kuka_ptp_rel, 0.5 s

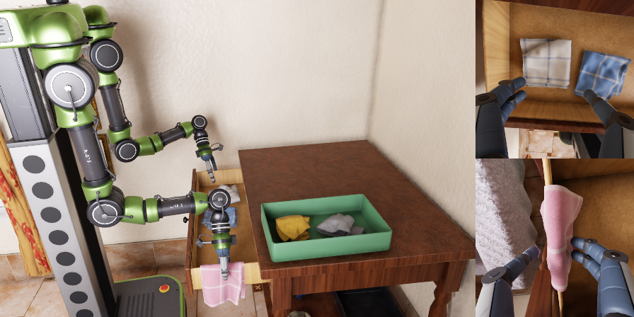R joints -4 -5 93 -39 -94 -82, 422 -265 691, 1 1 -100, 9 100 1, 49, tips 0 -34 146, 12 33 147, -12 33 146. L joints 23 -5 104 42 -106 67, 443 285 762, 21 -2 -98, -8 -100 0, 90, tips 0 54 146, 12 -53 147, -12 -52 147. Torso joints 601. Base. Camera 363 -1187 1542, 12 89 -43, 99 -16 -5

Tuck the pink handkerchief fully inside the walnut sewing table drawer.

R: PTP_REL {A1 -0.95, A2 -0.18, A3 2.47, A4 -0.04, A5 -2.38, A6 -0.70}
L: GRIP(89.7)
